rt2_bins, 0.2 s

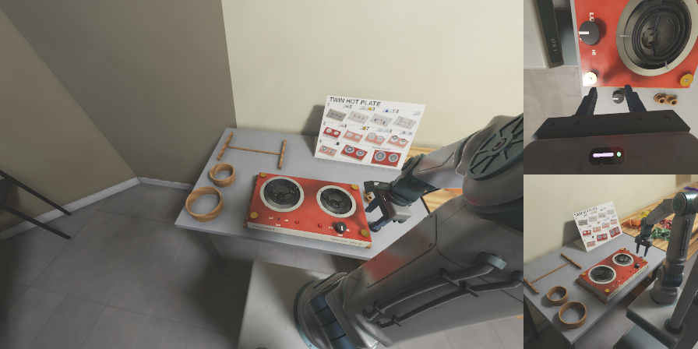R 337 -151 106, -2 7 -100, 99 10 -1, 50. Base. Camera 1 163 633, 65 11 -75, 17 -99 0

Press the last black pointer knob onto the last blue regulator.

0 138 102 112 122 127 116 139 128 128 128
